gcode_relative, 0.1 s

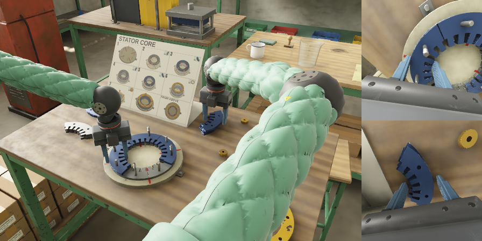R 973 -34 31, 0 0 -100, -3 -100 0, 66. L 630 176 39, 0 0 -100, 65 -76 0, 49. Base. Camera 50 -356 677, 74 38 -56, 43 -90 -3

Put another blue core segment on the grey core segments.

T1 G91 G1 X0.0 Y0.0 Z0.0 A0.0 B0.0 C0.0 S39.5
T2 G91 G1 X0.0 Y0.0 Z0.0 A0.0 B0.0 C0.0 S39.4
